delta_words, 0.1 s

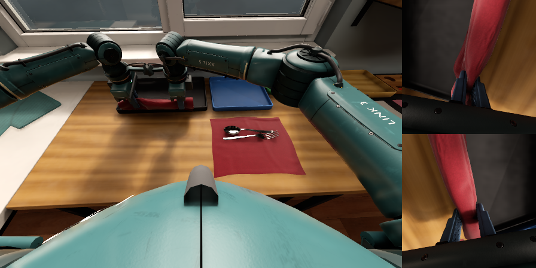R -73 368 444, 1 98 19, -3 -19 98, 26. L -242 368 439, 0 98 18, 3 18 -98, 10. Base. Head 0 52. Camera 431, 0 78 62, 100 0 0

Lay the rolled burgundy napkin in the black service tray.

R right 1 down 3 away 14 tipaway 2 close 3 L right 1 down 3 away 14 tipaway 2 close 1 B500500500 E500500
